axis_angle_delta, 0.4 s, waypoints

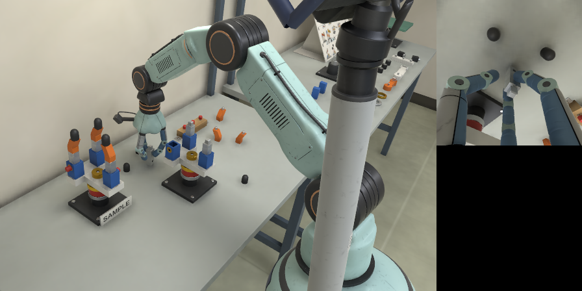R 565 -85 856, 0 0 -100, 21 -98 0, 24, tips 0 -26 146, 16 7 148, -15 7 148. Base. Camera -135 672 1609, 43 -70 -57, -81 -58 11

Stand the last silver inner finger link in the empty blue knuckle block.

position: -0.9 0.6 10.7; rotation: 0.08 0.17 0.98 26.9; gripper: 1.0; thumb: 0.0 0.0 0.1; index: -0.7 -0.1 -0.2; middle: 0.7 -0.2 -0.3
base: 0.0 0.0 0.0
